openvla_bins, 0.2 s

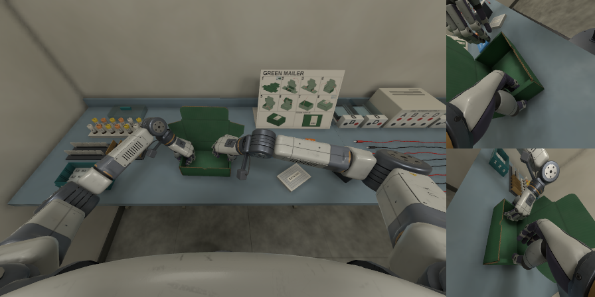R 3 34 636, -4 39 92, -91 -40 12, 32, tips 14 23 124, 21 70 125, 4 70 125, -12 71 122, -27 73 109. L -178 63 727, -13 60 79, -99 -14 -6, 4, tips 14 -36 124, 20 -56 125, 4 -55 124, -13 -55 121, -27 -55 109. Base. Head 0 52. Camera 637, 0 -62 -79

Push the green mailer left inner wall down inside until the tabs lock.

148 122 133 120 113 88 85 128 128 128 128 128 128 128 128 128 128 128 128 128 128 128 128 127 129 128 128 128 0 126 145 134 128 118 131 127 122 130 128 125 129 128 127 128 128 128 128 128 128
